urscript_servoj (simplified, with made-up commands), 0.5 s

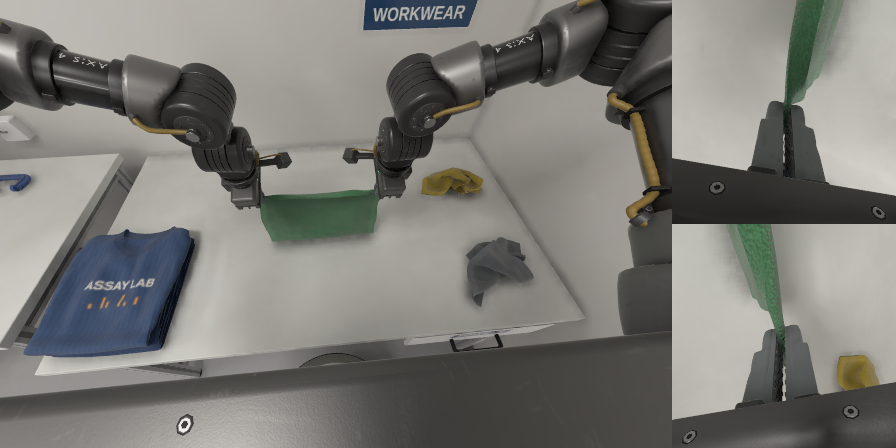R joints 110 20 -117 115 -66 -10 -87, 534 -150 998, 33 0 -94, 94 0 33, 5. L joints 110 19 -115 116 -67 -11 95, 532 145 998, 34 0 -94, -94 -1 -34, 4. Torso joints 766. Base. Head -5 55. Camera 122 -6 1450, 57 -5 -82, -9 -100 0
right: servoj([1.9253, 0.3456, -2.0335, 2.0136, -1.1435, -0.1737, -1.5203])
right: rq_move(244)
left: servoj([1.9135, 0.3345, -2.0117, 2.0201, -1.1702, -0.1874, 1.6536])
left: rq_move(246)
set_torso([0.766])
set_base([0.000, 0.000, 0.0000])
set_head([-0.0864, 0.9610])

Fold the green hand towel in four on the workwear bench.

right: servoj([1.8628, 0.3207, -2.0732, 2.1664, -1.1364, -0.2371, -1.3653])
right: rq_move(245)
left: servoj([1.8386, 0.3149, -2.0329, 2.1648, -1.1799, -0.2380, 1.8128])
left: rq_move(255)
set_base([0.000, 0.000, -0.0001])
set_head([-0.0836, 0.9601])
